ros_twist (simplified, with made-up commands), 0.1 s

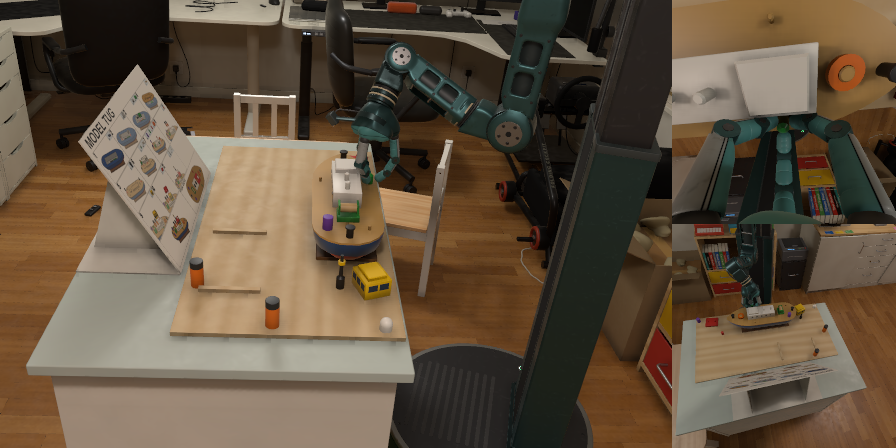R 353 49 101, 0 1 -100, -31 -95 -1, 17, tips 0 -18 152, 15 8 152, -14 8 152. Base. Camera 105 1292 716, 21 -84 -51, -96 -28 6

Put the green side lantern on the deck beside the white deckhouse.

twist: {linear: {x: -0.008, y: -0.004, z: 0.011}, angular: {x: 0.00, y: 0.00, z: 0.00}}
gripper: {position: 0.019}
thumb: {thumb_x: 0.000, thumb_y: 0.000, thumb_z: 0.000}
index: {index_x: 0.000, index_y: 0.000, index_z: 0.000}
middle: {middle_x: 0.000, middle_y: 0.000, middle_z: 0.000}
cmd_vel: {linear: {x: 0.000, y: 0.000}, angular: {z: 0.00}}
